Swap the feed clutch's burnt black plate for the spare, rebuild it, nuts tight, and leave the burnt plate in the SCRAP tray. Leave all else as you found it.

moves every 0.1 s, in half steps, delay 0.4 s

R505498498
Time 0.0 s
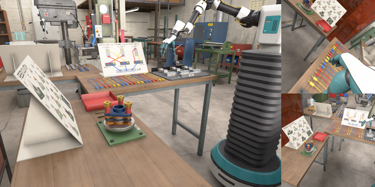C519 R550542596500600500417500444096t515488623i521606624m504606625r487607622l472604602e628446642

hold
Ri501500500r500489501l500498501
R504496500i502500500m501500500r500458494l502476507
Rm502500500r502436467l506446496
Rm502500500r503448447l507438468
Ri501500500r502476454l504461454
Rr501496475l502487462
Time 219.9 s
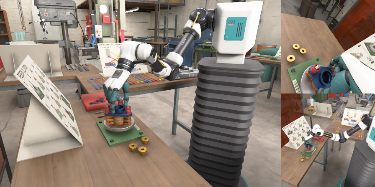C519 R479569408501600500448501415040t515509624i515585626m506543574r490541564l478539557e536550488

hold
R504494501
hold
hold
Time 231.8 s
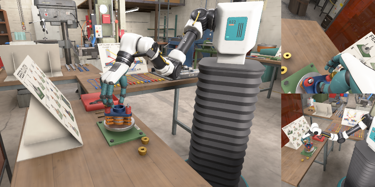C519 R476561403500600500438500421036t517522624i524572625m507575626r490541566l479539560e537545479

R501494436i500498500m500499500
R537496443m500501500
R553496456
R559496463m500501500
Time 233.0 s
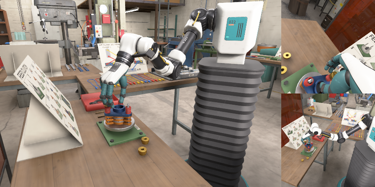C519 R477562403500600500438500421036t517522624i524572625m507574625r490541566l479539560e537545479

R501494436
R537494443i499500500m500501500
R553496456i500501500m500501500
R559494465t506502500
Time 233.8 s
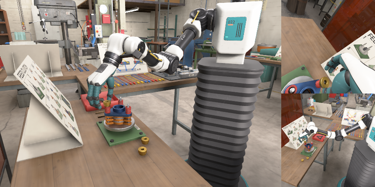C519 R468562399500600501438501422044t506513624i523572625m506572625r490541566l479539560e532538475

R437496557
R428498554
R437500512t499499500m498489498
R459496461i498491499m499497499
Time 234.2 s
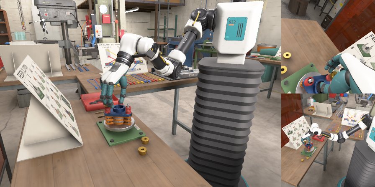C519 R477562403500600500438500421036t517522624i524573625m507574626r490541566l479539560e537546479

R498494437i500498500
R535496443m500501500
R552496454
R559494465t506502500
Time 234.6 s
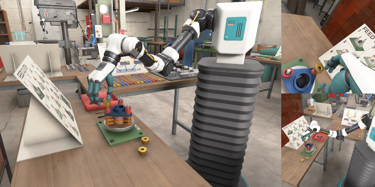C519 R463562409501600500438500422036t515522624i524573625m506572625r490541566l479539560e528542485

R569494494t513508501
R563498531t509510500
R520498555t502503500
R470496555t499500500
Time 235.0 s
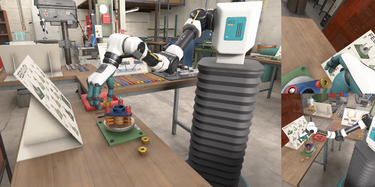C519 R468562399500600501438501422045t505512624i524572625m506572625r490541566l479539560e532538475

R453496523
R456500498t498499500
R479498488m498491499
Rm500497500
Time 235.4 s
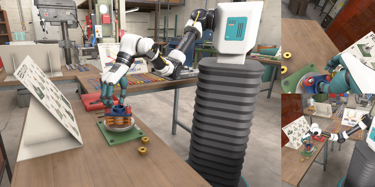C519 R477562403500600500438500421036t517522624i524572625m507574626r490541566l479539560e537546479

Rm500499500
Rm500501500
R497496501m500501500
R469496503
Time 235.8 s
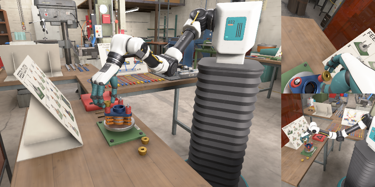C519 R469563404500600500438501422035t515522624i524572625m506572625r490541566l479539560e532542480

R448494501
R475494488
R522496472
R554496461
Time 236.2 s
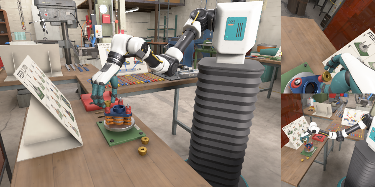C519 R469562403500600500438500422036t515521624i524572625m506572625r490541566l479539560e532542479

R564496462t506501500
R572496491t512506501
R566498530t510510500
R519498557t502503500
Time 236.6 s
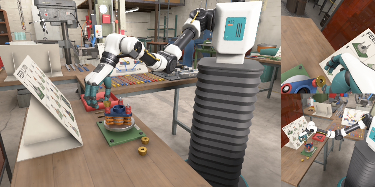C519 R465562401500600501438501422039t507519624i524572625m506572625r490541566l479539560e530538476

R468496561t499500500
R437496557
R430500554t498499500
R440500511m498490498
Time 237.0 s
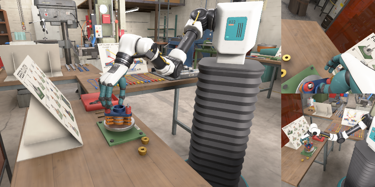C519 R478562401500600500438500422035t517522625i524572625m506572625r490541566l479539560e537544477

R459496461i498492499m500498499
R498492437i499498500
R535496443
R554498454i500501500
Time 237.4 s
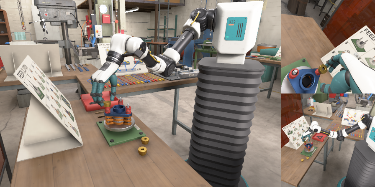C519 R466563410500600500438500422038t515521625i525575626m506573625r490541566l479539560e529544486

R560496465t506502500
R569496494t513508501
R563496531t510510499
R520498555t502503500
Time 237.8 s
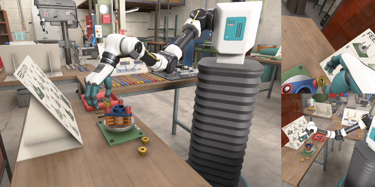C519 R465562401500600501438501422039t506517624i523572625m506572625r490541566l479539560e531538476

R469496559t499500500
R439496558
R427498556t498499500m498494499
R437500512i499495500m498489499
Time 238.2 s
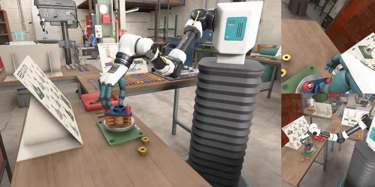C519 R478562401500600500438500422035t518522624i524573625m506572625r490541566l479539560e537544477

R459496461i498491499m499497500
R499494435i500498500m499500500
R535496443m500501500
R553496456i500501500
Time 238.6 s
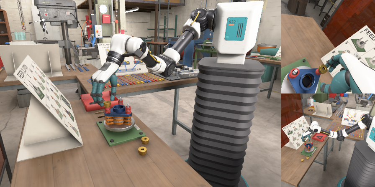C519 R466563410500600500438500422038t515522624i524576626m507573625r490541566l479539560e530544486

R559494465t506502500
R569494492t513507500
R563496531t510510500
R520500555t502503500
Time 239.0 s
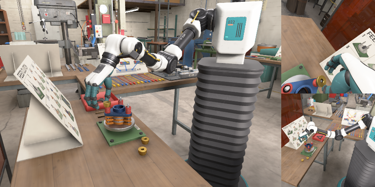C519 R465563401500600501438501422039t506518624i524572625m506572625r490541566l479539560e531538476

R467496558t499500500
R437496557
R431498557t498499500
R467500513m498489498
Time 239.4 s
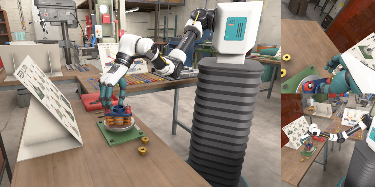C519 R478563401500600500438500422035t517522624i524572625m506572625r490541566l479539560e537544477

R508498462i497490499m500497499
R526494450i499497500
Rm500501500
R506496496
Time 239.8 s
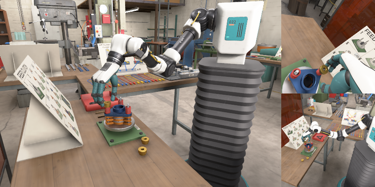C519 R467563410500600500438500421039t515522624i525577626m506573625r490541566l479539560e530544486

Ri501501500
hold
hold
R502496501
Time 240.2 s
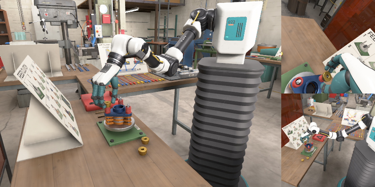C519 R470563403500600500438500422035t515521624i523572625m506572625r490541566l479539560e533542479

R502498501
hold
hold
hold
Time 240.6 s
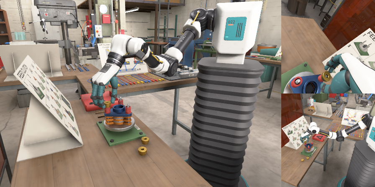C519 R469563404500600500438500422036t515522624i524572625m506572625r490541566l479539560e532542479

R504466501t500499500i500501500m500501500
R508442497500498500500
R526442476500492500500
R552472454500486500500
R570502435500482500500
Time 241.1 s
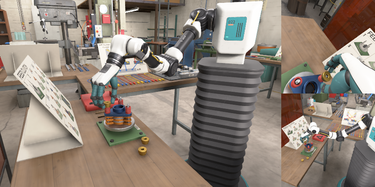C519 R469563403500600500438500422036t515522624i524572625m506572625r490541566l479539560e532542479

R577526429500480500500
R573552434500480500500
R566568440500482500500
R561578446500484500500
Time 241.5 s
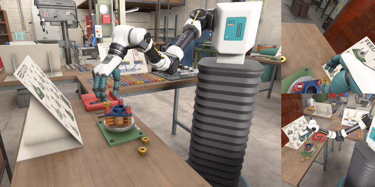C519 R474554399500600500442500419037t515521624i524573625m506573625r490541566l479539560e534539474

R559580446497484501500
R559582446497484501500
R555574451499484502500
R538546468
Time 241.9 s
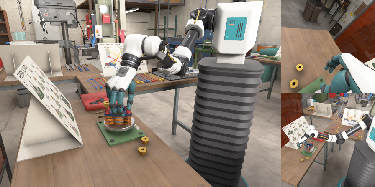C519 R488564385500600501453501412038t515521624i524573625m506573625r490541566l479539560e544540467

R515514489
R502498501498500499500
R500496504
hold
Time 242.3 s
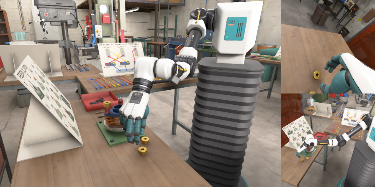C519 R499581374500600501464501407038t515521624i524573625m506573625r490541566l479539560e552539462

hold
hold
R504496500
R504496500
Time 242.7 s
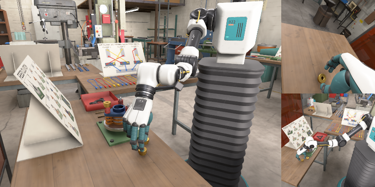C519 R501584372500600500465500406038t515521624i524573625m506573625r490541566l479539560e552539461

hold
hold
R504512501
R503528503
R503532503
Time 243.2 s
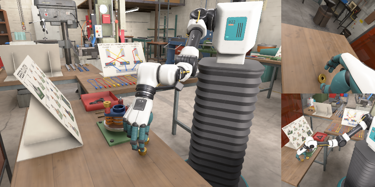C519 R501584372500600500465500406038t515521624i524573625m506573625r490541566l479539560e552539461

R501520503
R502508501
hold
R504496501
